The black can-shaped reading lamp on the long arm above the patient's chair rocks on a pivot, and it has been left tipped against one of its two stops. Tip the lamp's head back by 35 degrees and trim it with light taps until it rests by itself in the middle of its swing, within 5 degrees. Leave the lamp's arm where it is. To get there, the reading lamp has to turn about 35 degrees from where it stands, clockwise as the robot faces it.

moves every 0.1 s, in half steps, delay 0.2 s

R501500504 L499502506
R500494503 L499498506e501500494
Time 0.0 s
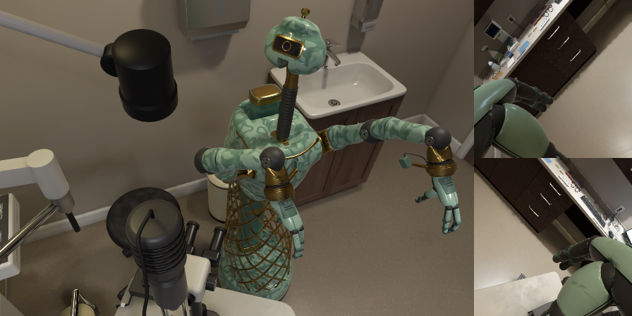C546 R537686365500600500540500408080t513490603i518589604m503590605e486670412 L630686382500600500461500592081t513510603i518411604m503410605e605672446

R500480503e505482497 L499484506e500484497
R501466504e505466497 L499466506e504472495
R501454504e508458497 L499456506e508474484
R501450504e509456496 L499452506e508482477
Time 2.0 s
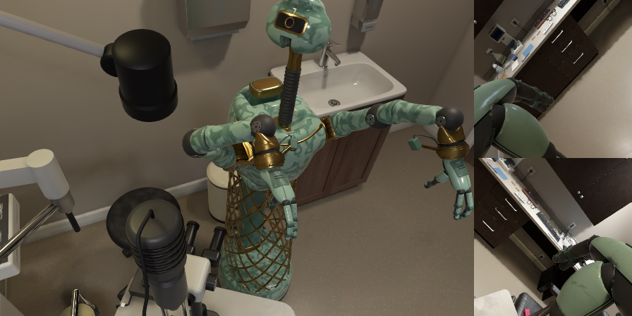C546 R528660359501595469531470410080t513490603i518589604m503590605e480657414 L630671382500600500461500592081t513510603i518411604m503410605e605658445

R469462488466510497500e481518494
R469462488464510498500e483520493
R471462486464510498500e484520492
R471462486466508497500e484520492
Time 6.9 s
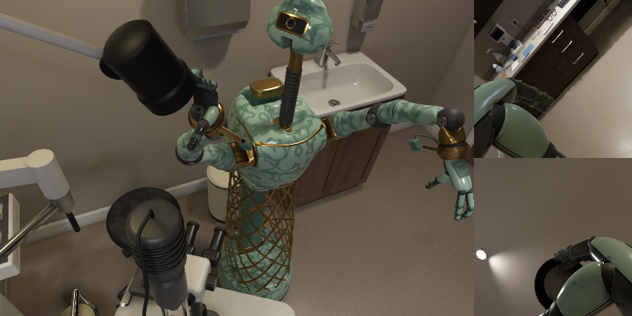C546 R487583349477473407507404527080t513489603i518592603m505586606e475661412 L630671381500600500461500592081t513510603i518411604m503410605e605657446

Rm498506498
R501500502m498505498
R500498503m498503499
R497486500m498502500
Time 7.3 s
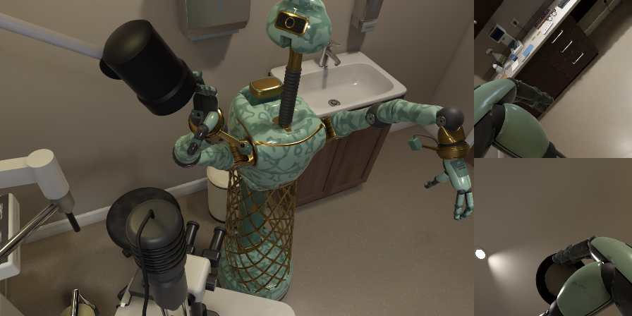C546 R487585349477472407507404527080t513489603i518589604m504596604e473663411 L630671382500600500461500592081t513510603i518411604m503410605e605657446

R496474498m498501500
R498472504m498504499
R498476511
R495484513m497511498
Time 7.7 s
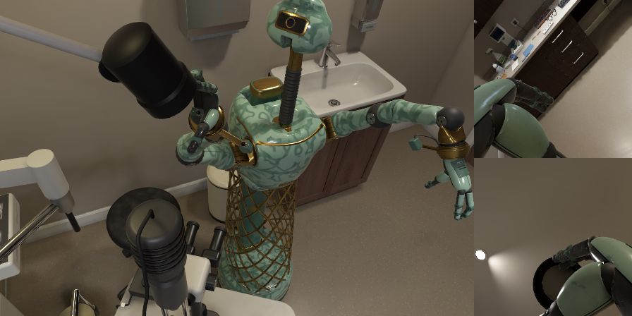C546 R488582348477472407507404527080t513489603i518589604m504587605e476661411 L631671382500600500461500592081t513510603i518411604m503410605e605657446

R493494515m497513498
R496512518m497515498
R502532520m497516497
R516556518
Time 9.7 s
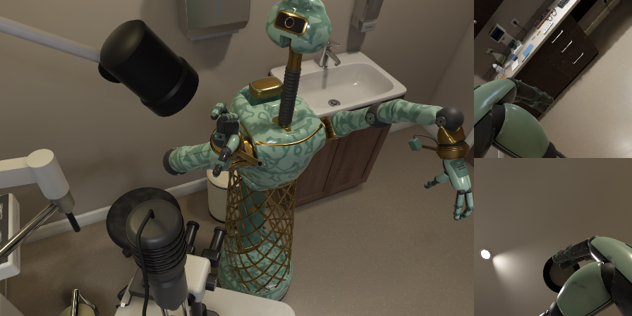C546 R496601353477472407507404527080t513490603i518589604m503590605e467670411 L630671382500600500461500592081t513510603i518411604m503410605e605657446

hold
hold
hold
hold
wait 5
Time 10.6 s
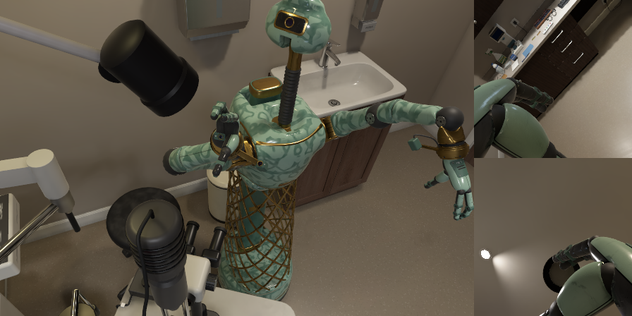C546 R496601353477472407507404527080t513490603i518589604m503590605e467670411 L630671382500600500461500592081t513510603i518411604m503410605e605657446

hold
hold
hold
hold
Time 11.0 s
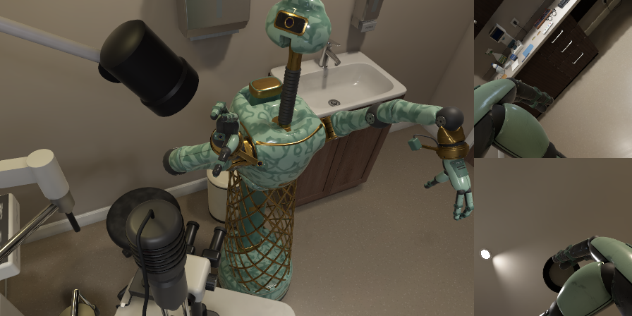C546 R496601353477472407507404527080t513490603i518589604m503590605e467670411 L630671382500600500461500592081t513510603i518411604m503410605e605657446

done
